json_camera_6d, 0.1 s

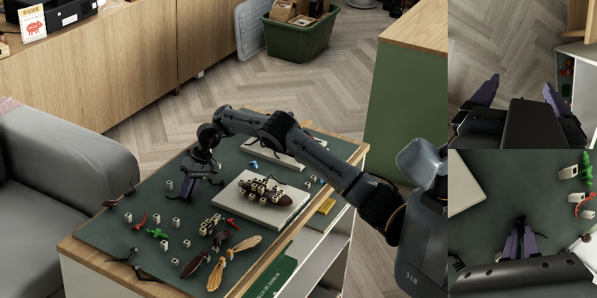R -121 145 2081, -35 90 27, -66 -3 -75, 13. L 169 689 1540, -2 84 54, -55 -46 70, 94. Base. Camera 2110, 2 -84 -54
{"right": {"position": [-0.121, 0.145, 2.081], "rotation": [0.667, 0.438, -0.603, -0.659, -0.031, -0.752], "gripper": 0.013}, "left": {"position": [0.169, 0.689, 1.540], "rotation": [-0.836, 0.280, -0.471, -0.548, -0.457, 0.700], "gripper": 0.094}, "base": [0.000, 0.000, 0.000]}

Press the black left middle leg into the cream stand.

{"right": {"position": [-0.121, 0.147, 2.082], "rotation": [0.665, 0.441, -0.603, -0.659, -0.033, -0.752], "gripper": 0.000}, "left": {"position": [0.169, 0.689, 1.539], "rotation": [-0.836, 0.281, -0.471, -0.548, -0.457, 0.701], "gripper": 0.094}, "base": [0.000, 0.000, 0.000]}
